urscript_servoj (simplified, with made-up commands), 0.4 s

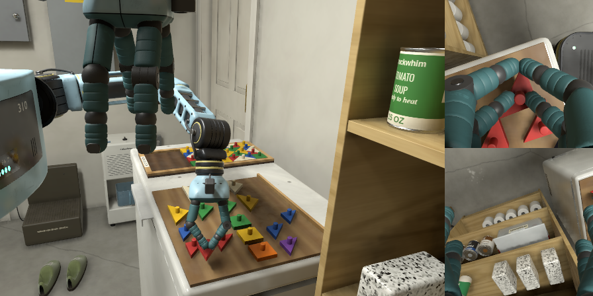R joints -17 137 46 90 137 -105 -57, 406 -268 398, 0 0 -100, 0 100 0, 112, tips 19 -66 131, 19 66 131, -19 66 131, -19 -66 131. L joints 96 31 -105 97 -74 55 -120, 472 5 73, 0 -42 -91, -100 0 0, 0, tips 19 7 130, 19 -7 131, -19 -11 132, -19 13 131. Torso joints 682. Base. Camera 474 -575 473, 4 95 -32, 100 -3 2
right: servoj([-0.2960, 2.3900, 0.8044, 1.5720, 2.3824, -1.8402, -0.9911])
right: rq_move(0)
right: set_thumb([0.019, -0.066, 0.131])
right: set_index([0.019, 0.066, 0.131])
right: set_middle([-0.019, 0.066, 0.131])
right: set_ring([-0.019, -0.066, 0.131])
left: servoj([1.6762, 0.5450, -1.8374, 1.6970, -1.2901, 0.9643, -2.0957])
left: rq_move(255)
left: set_thumb([0.019, 0.007, 0.130])
left: set_index([0.019, -0.007, 0.131])
left: set_middle([-0.019, -0.011, 0.132])
left: set_ring([-0.019, 0.013, 0.131])
set_torso([0.682])
set_base([0.000, 0.000, 0.0000])

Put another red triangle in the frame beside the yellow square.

right: servoj([-0.2954, 2.3901, 0.8046, 1.5728, 2.3827, -1.8401, -0.9902])
left: servoj([1.6998, 0.5858, -1.8305, 1.7356, -1.2868, 0.9693, -2.0598])
left: set_thumb([0.019, 0.005, 0.129])
left: set_index([0.019, -0.003, 0.129])
left: set_middle([-0.019, -0.003, 0.129])
left: set_ring([-0.019, 0.006, 0.129])
set_base([0.000, 0.000, 0.0001])
